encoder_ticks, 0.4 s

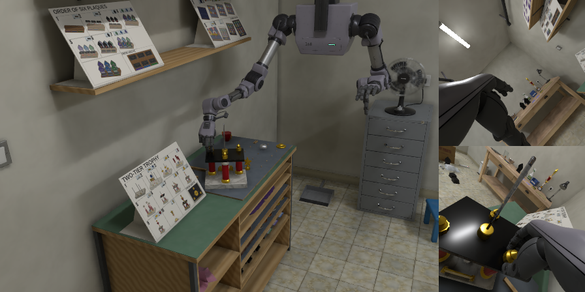R joints 26 18 59 33 -54 -31, 596 -403 180, -1 -1 -100, 96 27 -2, 23, tips 15 28 125, 22 66 125, 5 65 125, -11 40 66, -27 38 59. L joints -30 12 136 0 -20 0, 420 285 427, 76 4 -65, -65 20 -74, 96, tips 15 12 123, 26 -105 124, 5 -106 125, -16 -106 122, -40 -102 103. Torso joints 681. Base. Camera 2245 535 975, -81 -44 -38, -46 89 -4
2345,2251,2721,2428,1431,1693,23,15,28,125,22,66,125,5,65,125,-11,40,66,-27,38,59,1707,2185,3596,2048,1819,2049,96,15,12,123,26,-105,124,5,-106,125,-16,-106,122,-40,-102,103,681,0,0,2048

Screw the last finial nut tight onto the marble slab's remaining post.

2311,2220,2759,2271,1477,1942,4,17,47,118,21,58,123,5,56,122,-11,40,63,-27,38,56,1707,2184,3596,2047,1818,2049,96,15,12,123,26,-105,124,5,-106,125,-16,-106,122,-40,-102,103,681,0,0,2048
